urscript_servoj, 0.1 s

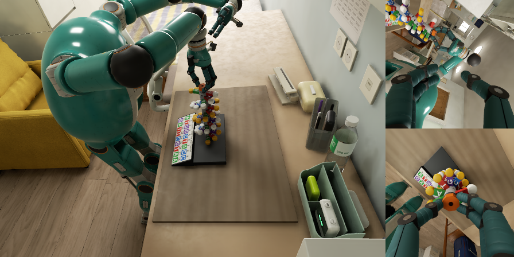R joints 111 58 -83 108 108 -85 110, 418 -116 1048, 0 0 -100, 78 -62 0, 21, tips 0 -19 145, 12 20 146, -12 18 146. L joints 85 64 -79 71 7 86 -70, 478 131 1146, -35 -94 0, 47 -17 87, 40, tips 0 29 145, 12 -28 147, -12 -28 146. Torso joints 477. Base. Camera 498 -884 1588, -13 71 -69, 99 6 -13
servoj([1.9341, 1.0203, -1.4573, 1.8877, 1.8904, -1.4760, 1.9237]) # right
rq_move(213) # right
set_thumb([0.000, -0.019, 0.145]) # right
set_index([0.012, 0.020, 0.146]) # right
set_middle([-0.012, 0.018, 0.146]) # right
servoj([1.4863, 1.1142, -1.3845, 1.2372, 0.1213, 1.4971, -1.2270]) # left
rq_move(175) # left
set_thumb([0.000, 0.029, 0.145]) # left
set_index([0.012, -0.028, 0.147]) # left
set_middle([-0.012, -0.028, 0.146]) # left
set_torso([0.477])
set_base([0.000, 0.000, 0.0000])

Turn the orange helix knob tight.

servoj([1.9711, 1.0178, -1.5122, 1.8794, 1.9121, -1.4423, 2.3847]) # right
rq_move(243) # right
set_thumb([0.000, -0.006, 0.140]) # right
set_index([0.012, 0.010, 0.143]) # right
set_middle([-0.012, 0.009, 0.143]) # right
servoj([1.4829, 1.1099, -1.3863, 1.2315, 0.1214, 1.4996, -1.2283]) # left
rq_move(174) # left
